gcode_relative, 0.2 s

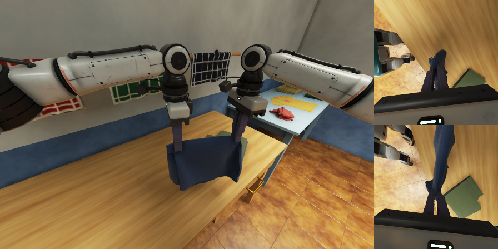R 525 -182 1102, 0 0 -100, 98 21 0, 8. L 479 30 1103, 0 1 -100, 98 22 0, 9. Base. Head 0 32. Camera 160 0 1387, 85 0 -53, 0 -100 0

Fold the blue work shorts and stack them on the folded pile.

T1 G91 G1 X0.0 Y0.0 Z0.0 A0.0 B0.0 C0.0 S6.1
T2 G91 G1 X-0.4 Y-0.4 Z0.2 A0.0 B0.0 C0.0 S4.9
M100 (base) -17.6 0.7 -6.9
